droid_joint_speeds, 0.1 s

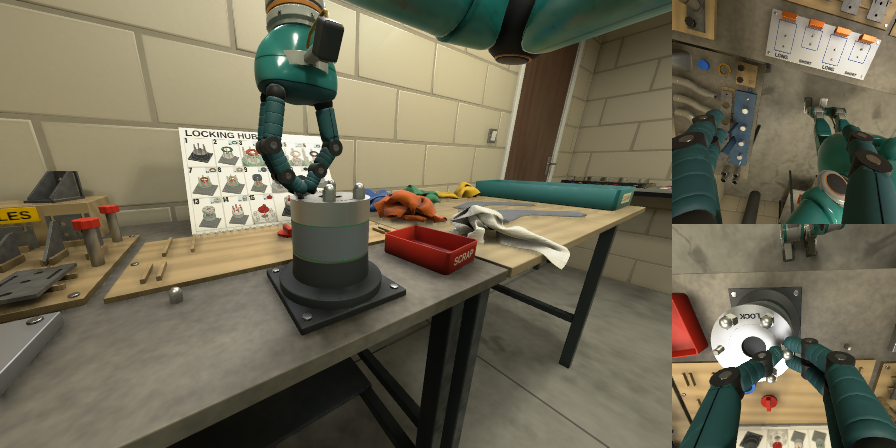R joints 101 76 -62 120 104 -96 -12, 412 -206 1001, 0 0 -100, 15 99 0, 1, tips 0 -9 146, 12 8 147, -12 8 147. L joints 27 135 19 85 -44 113 -72, 339 403 1264, 1 0 -100, 0 -100 0, 126, tips 0 75 145, 12 -74 147, -12 -74 147. Torso joints 435. Base. Head -40 15. Camera 175 -60 1021, 74 -62 -26, -64 -77 0

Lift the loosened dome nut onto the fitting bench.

[-0.13, -0.05, 0.19, -0.02, -0.05, -0.11, -1.98, 1.00, 0.000, 0.000, 0.000, 0.000, 0.000, 0.000, 0.000, 0.000, 0.000, 0.02, -0.01, -0.01, 0.00, -0.01, 0.01, 0.00, 0.00, 0.000, 0.000, 0.000, 0.000, 0.000, 0.000, 0.000, 0.000, 0.000, 0.000, 0.000, 0.000, 0.00, 0.00, 0.00]
